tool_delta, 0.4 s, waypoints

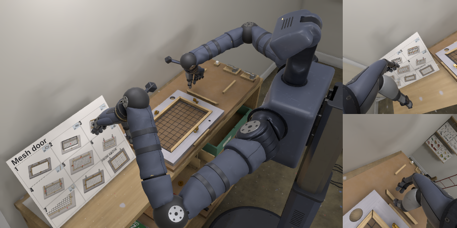R 95 1004 1352, 0 100 0, 37 0 93, 22, tips 15 28 125, 24 65 125, 6 66 125, -10 40 66, -21 40 59. L -179 785 786, 0 100 0, 85 0 -52, 96, tips 15 12 123, 21 -106 124, 4 -106 125, -13 -107 122, -28 -104 102. Base. Camera 1954, 0 66 75, 100 0 0

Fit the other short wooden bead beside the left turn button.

R500506512500500529499t500501500i500500500m500500500r500500500l499500499 L500500500 B500500500
